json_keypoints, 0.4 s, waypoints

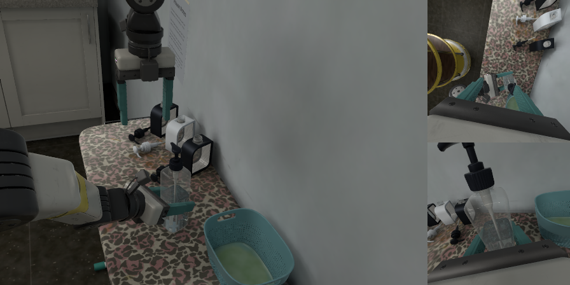R 809 104 816, 84 34 -42, 37 -93 0, 57. L 730 135 1049, 0 0 -100, 100 -2 0, 80. Camera 553 -577 1467, 37 75 -55, 92 -38 9
{"right": {"points": [707.5, 63.9, 866.7, 794.2, 140.1, 816.1, 822.9, 68.8, 816.3]}, "left": {"points": [730.1, 135.2, 1168.7, 780.0, 134.5, 1048.7, 680.0, 136.3, 1048.8]}}

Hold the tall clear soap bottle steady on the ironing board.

{"right": {"points": [658.0, 67.5, 860.9, 745.4, 141.9, 810.4, 772.7, 74.2, 810.5]}, "left": {"points": [735.4, 112.5, 1155.0, 783.9, 102.7, 1034.8, 685.9, 122.6, 1035.2]}}
